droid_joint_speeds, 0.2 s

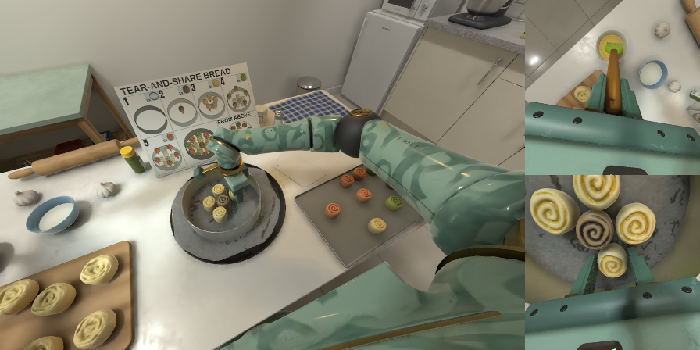R joints 80 22 -92 84 -135 94 -61, 511 -88 23, 0 0 -100, 99 13 0, 46. L joints 120 75 -96 83 119 -112 -96, 514 556 299, 22 16 -96, 64 -77 2, 19. Torso joints 280. Base. Head -23 51. Camera 160 -30 549, 57 -25 -78, -40 -92 0

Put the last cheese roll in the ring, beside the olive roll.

[0.11, 0.03, 0.01, 0.09, 0.05, 0.10, -0.01, 0.59, 0.00, 0.00, 0.00, 0.00, 0.00, 0.00, 0.00, 0.91, 0.000, 0.000, 0.000, 0.00, 0.00, 0.00]
